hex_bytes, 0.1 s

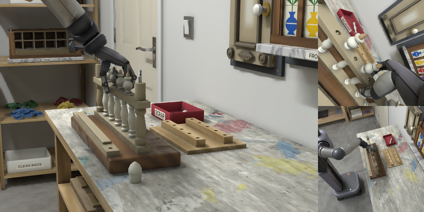R -109 212 1282, 7 98 -17, 94 0 34, 38, tips 13 14 104, 20 64 105, 5 65 105, -8 33 56. Base. Camera 364, 0 20 98, 100 0 0

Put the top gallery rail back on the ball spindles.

7E480176980080080084B800800800800800800800800800800800800800800800
